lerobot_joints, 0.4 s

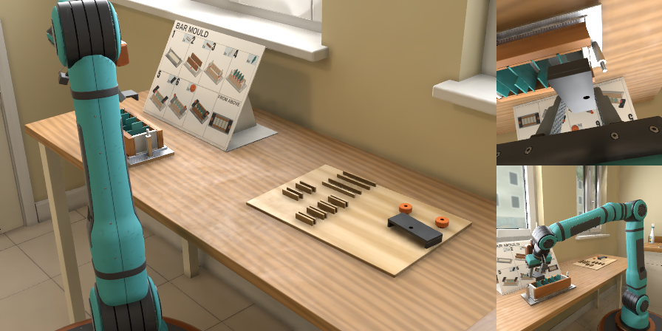R joints -81 1 107 -33 66 87, 267 602 907, 52 6 -85, -11 99 0, 45. Camera -245 -1209 1561, 41 80 -43, 88 -47 -3
{"j1.pos": -81.3, "j2.pos": 1.4, "j3.pos": 107.3, "j4.pos": -33.5, "j5.pos": 66.2, "j6.pos": 87.2, "grip.pos": 41}

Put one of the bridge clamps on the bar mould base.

{"j1.pos": -82.8, "j2.pos": 5.1, "j3.pos": 105.7, "j4.pos": -34.0, "j5.pos": 65.1, "j6.pos": 89.8, "grip.pos": 32}
